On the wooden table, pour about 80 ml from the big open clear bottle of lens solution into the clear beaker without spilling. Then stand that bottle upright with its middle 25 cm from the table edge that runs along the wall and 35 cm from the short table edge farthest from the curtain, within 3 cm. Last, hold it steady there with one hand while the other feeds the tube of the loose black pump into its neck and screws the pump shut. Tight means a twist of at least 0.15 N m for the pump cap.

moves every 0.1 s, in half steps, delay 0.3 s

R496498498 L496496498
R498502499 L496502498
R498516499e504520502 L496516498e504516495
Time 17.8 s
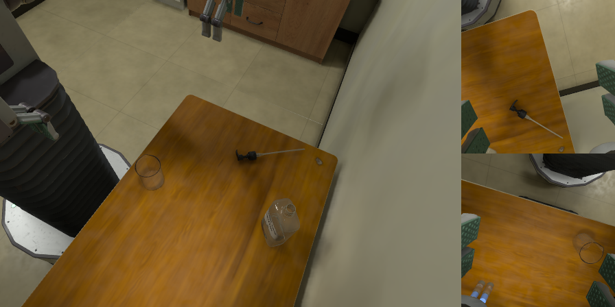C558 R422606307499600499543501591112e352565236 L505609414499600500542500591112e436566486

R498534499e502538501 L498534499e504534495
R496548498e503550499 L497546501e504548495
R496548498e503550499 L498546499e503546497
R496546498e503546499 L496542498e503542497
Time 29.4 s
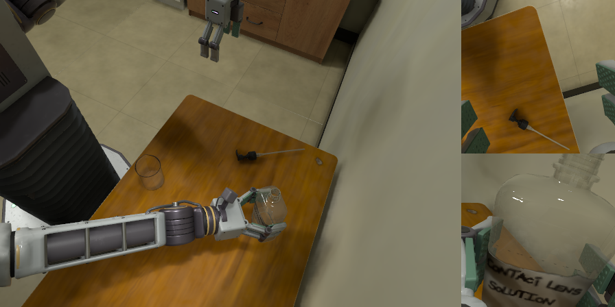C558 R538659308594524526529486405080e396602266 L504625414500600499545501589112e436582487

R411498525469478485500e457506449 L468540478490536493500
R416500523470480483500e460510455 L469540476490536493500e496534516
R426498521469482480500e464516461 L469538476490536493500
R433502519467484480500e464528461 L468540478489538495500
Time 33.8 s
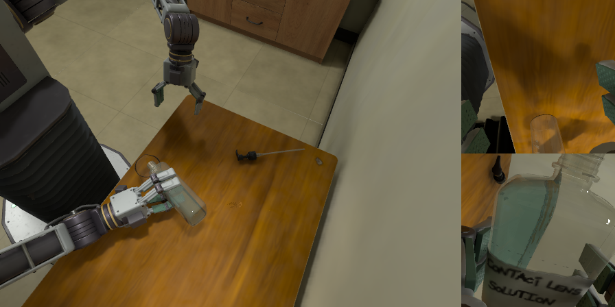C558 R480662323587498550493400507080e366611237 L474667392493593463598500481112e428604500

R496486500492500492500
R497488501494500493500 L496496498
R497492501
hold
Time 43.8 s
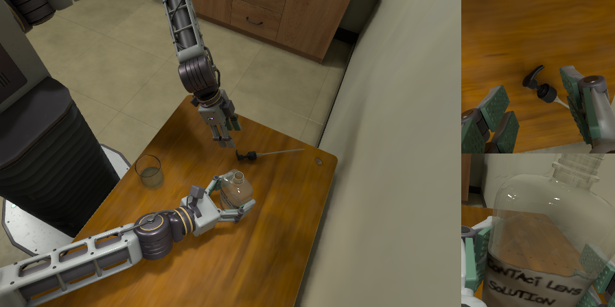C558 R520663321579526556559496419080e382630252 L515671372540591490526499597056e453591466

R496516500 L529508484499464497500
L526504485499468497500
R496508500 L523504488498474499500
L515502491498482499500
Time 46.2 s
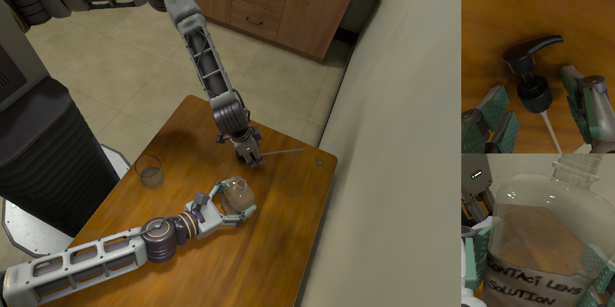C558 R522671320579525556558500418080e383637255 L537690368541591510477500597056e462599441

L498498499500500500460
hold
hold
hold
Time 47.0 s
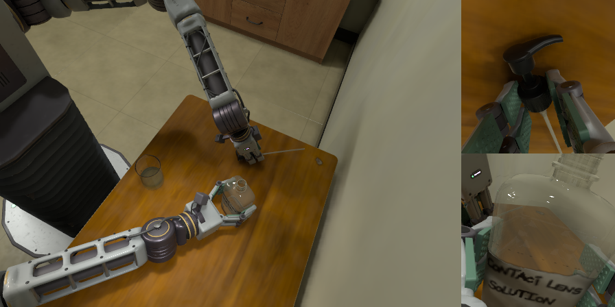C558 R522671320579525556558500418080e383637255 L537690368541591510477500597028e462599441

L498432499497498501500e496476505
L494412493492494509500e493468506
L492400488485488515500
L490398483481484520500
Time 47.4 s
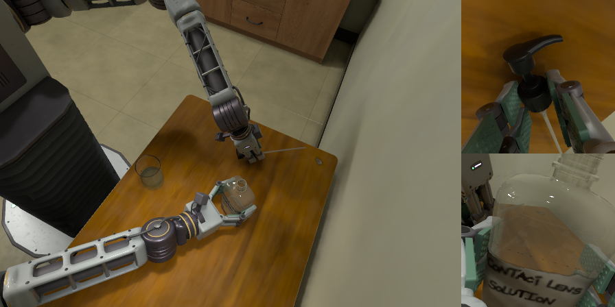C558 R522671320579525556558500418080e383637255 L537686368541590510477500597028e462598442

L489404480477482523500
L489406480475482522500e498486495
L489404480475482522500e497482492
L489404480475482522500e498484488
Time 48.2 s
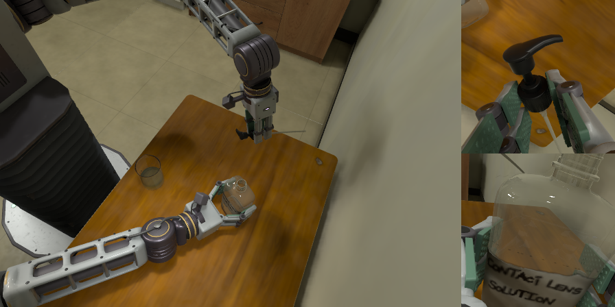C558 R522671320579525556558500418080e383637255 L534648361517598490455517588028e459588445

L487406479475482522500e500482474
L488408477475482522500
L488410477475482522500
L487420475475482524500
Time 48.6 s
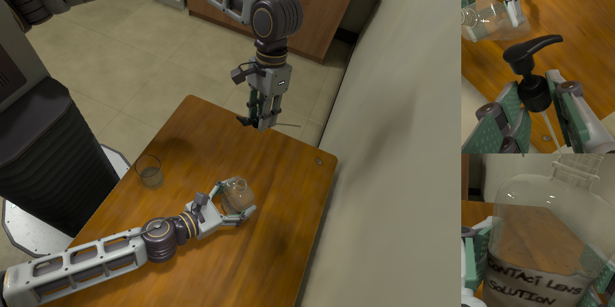C558 R522671320579525556558500418080e383637255 L532629357503597474441523578028e459586442

L488430473475482524500
L487440469475482522500
L484448465475482522500
L483458462475482522500
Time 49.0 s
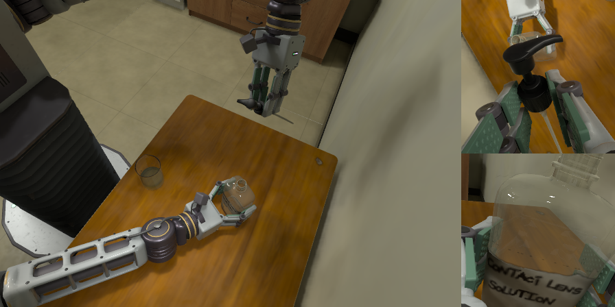C558 R522671320579525556558500418080e383637255 L530610352492590457428525565028e458583439

L482468462475482524500e503508497
L480478459475482524500
L481486457475482522500
L482492455475482522500
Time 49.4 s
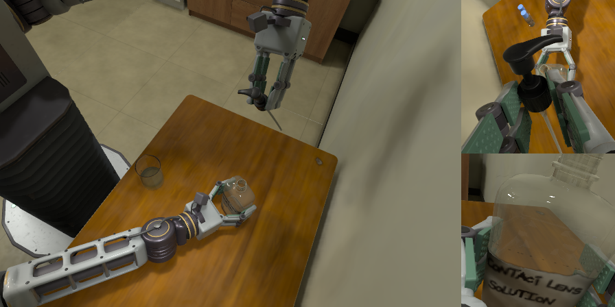C558 R522671320579525556558500418080e383637255 L528600345485579441416522550028e459584437

L482492455475482524500
L482492455475482524500
L483492458475482522500
L483492462479486519500e506536507
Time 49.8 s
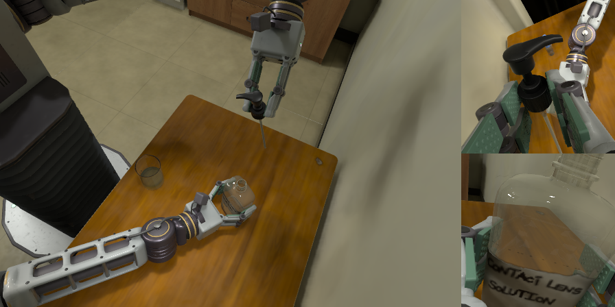C558 R522671320579525556558500418080e383637255 L524597336482565426408515535028e460587441

L487492469483488514500e506534502
L490494478487492510500
L493496486493494506500
L496498494497498503500
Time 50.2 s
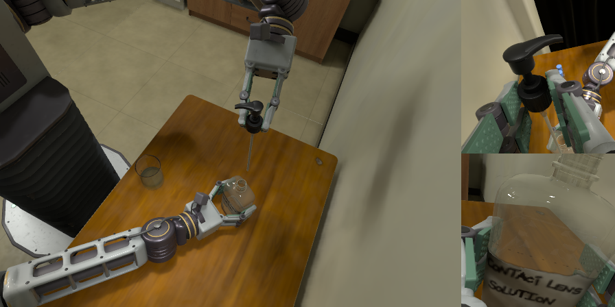C558 R522671320579525556558500418080e383637255 L521596328483549414403504522028e460593444

hold
hold
hold
L501504503
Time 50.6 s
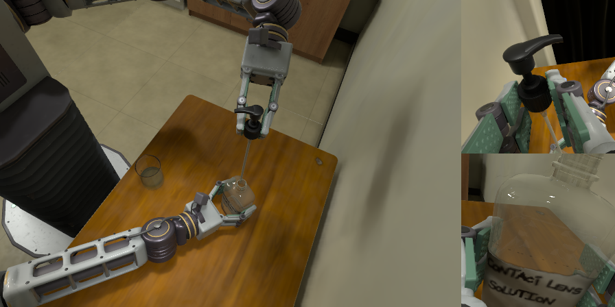C558 R522671320579525556558500418080e383637255 L520595324485543411402500517028e461596445

L505514504502498501500
L506528502
L502540501
L498548499
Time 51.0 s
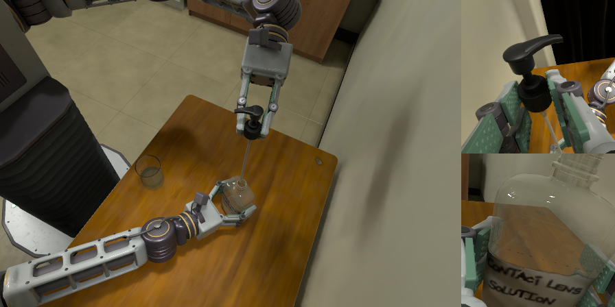C558 R522671320579525556558500418080e383637255 L520596324484542411402500518028e461597445

L498552499
L497566497e501528503
L500580496e503530499
L500590496
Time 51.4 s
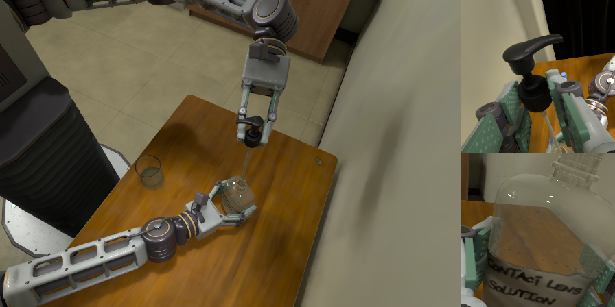C558 R522671320579525556558500418080e383637255 L521603325485543411401500517028e461600447

L500590496
L497580497
L499566497
L499544497
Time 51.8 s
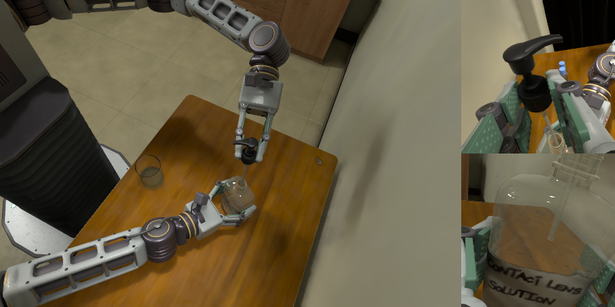C558 R522671320579525556558500418080e383637255 L521620324485543411401500517028e461607448

L499526497e500528489
L496512498
hold
hold
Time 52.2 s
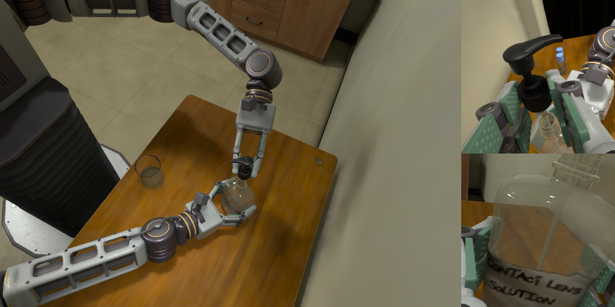C558 R522671320579525556558500418080e383637255 L521634324485543411401500517028e461614448

hold
L498502499
L498512499
L499524497
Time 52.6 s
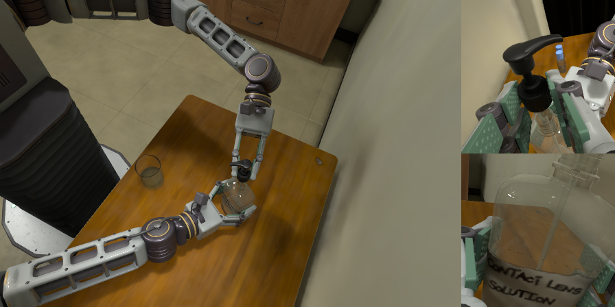C558 R522671320579525556558500418080e383637255 L521637323485543411401500517028e461616448

L499530497
L499528497
L498522499
L498514499
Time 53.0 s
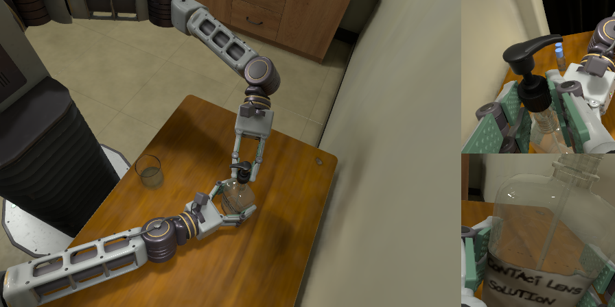C558 R522671320579525556558500418080e383637255 L521639323485543411401500517028e461617448

L498510499
L498504499
hold
hold
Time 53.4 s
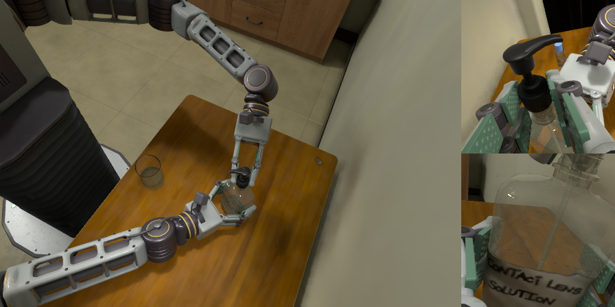C558 R522671320579525556558500418080e383637255 L522644323485543411401500517028e461620448

L497502501
L497508501500500500528
hold
hold
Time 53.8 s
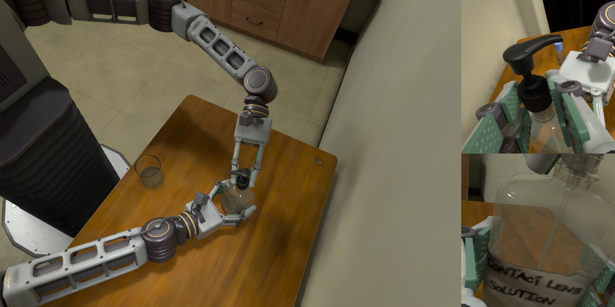C558 R522671320579525556558500418080e383637255 L522646323485543411401500517028e461620447

hold
hold
hold
hold
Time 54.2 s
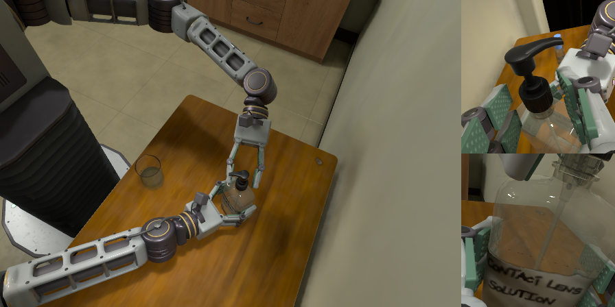C558 R522671320579525556558500418080e383637255 L522647323485543411401500517056e461621448

L498492506
L500484515
L505468530
L506456542502504496500e497476516
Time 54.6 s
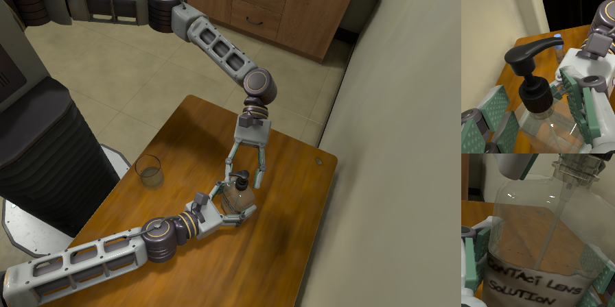C558 R522671320579525556558500418080e383637255 L522647323485543411401500517056e461621448

L502454531509512489500
L496460514516518483500
L493466497519524480500
L493470491520524478500
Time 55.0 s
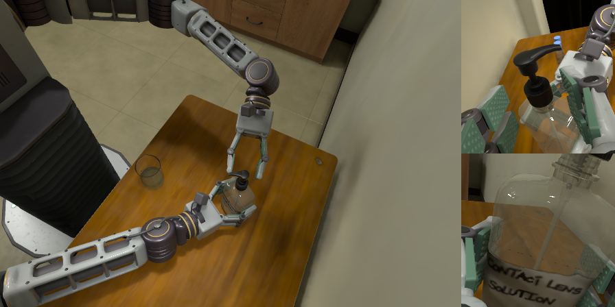C558 R522671320579525556558500418080e383637255 L523642329484543411402501518056e460618451

R496508498 L492474488520524478500
L491472490522524479500
L491474490522524479500
L491472490520524478500
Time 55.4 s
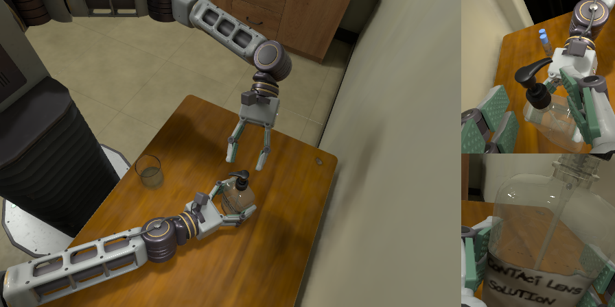C558 R522671320579525556558500418080e383637255 L522635330478556420406510533056e462611445

L493474491520524478500
L493474491520524478500
L494478489520524478500
L493482491520524478500
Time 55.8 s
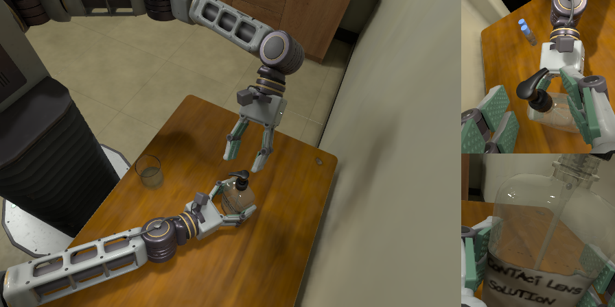C558 R522671320579525556558500418080e383637255 L521630328475570433416518551056e463603435

L493488491520524478500
L493494491520524478500
L496500490520524478500
L496502490520524478500
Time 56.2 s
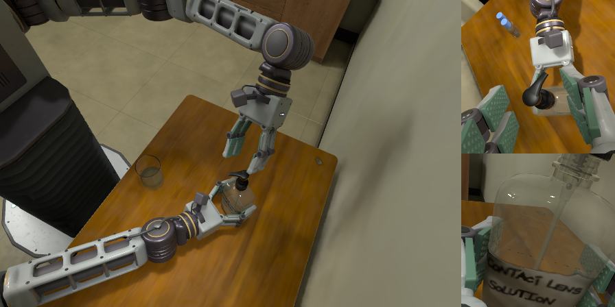C558 R522671320579525556558500418080e383637255 L521626326476582449429522567056e462596424

L496502490520524478500
L495502491520524478500e485478448
L497504492520524478500
L497502492520524478500
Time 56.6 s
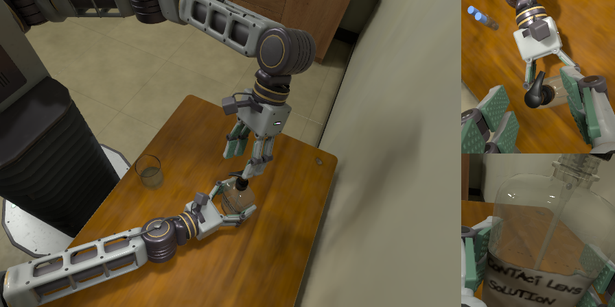C558 R522671320579525556558500419080e383637255 L520626324482592465446521581056e460592414

L495502491520522478500
L495500491518522479500
L497500492517520481500
L498502495513516484500
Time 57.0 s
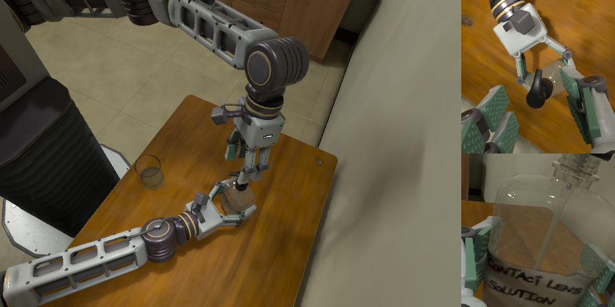C558 R522671320579525556558500419080e383637255 L520626322492598481464515592056e457588406

L499502497509512489500
L498498499505508493500
hold
hold
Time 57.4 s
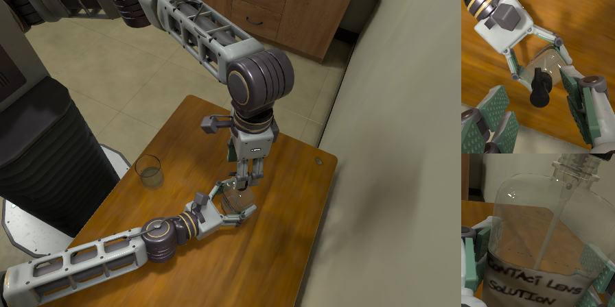C558 R522671320579525556558500419080e383637255 L520627320503600493479507598056e455585402

hold
hold
hold
L497500503
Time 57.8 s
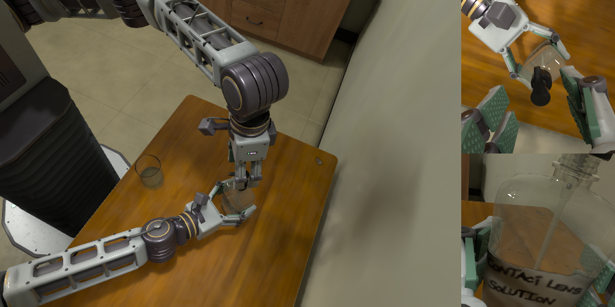C558 R522671320579525556558500419080e383637255 L520627320506600495483506598056e455585401

hold
hold
hold
L499508502502500501500
